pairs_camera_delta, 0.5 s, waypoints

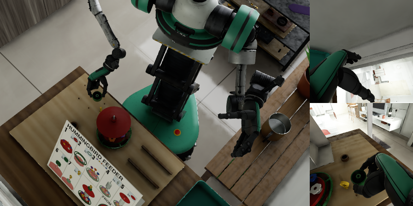R -271 -39 1706, -3 92 38, -99 2 -12, 25, tips 15 19 124, 16 73 125, 7 44 67, -10 40 60, -21 39 54. L 217 91 1048, -86 34 -38, -39 -92 6, 96, tips 15 12 123, 21 -106 124, 4 -106 125, -13 -107 122, -28 -104 102. Base. Camera 1628, 10 -44 -89

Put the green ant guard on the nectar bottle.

R: position x=-8 y=-6 z=-113 rotation rx=+15.5 ry=-9.0 rz=-11.1 grip=-15 thumb thumb_x=+2 thumb_y=+22 thumb_z=-5 index index_x=+2 index_y=-22 index_z=-6 middle middle_x=+0 middle_y=+1 middle_z=-5 ring ring_x=+0 ring_y=+1 ring_z=-3 little little_x=+0 little_y=+1 little_z=-2 | L: position x=+0 y=+1 z=+0 | base forward=+0 left=+0 turn_left=+0.0
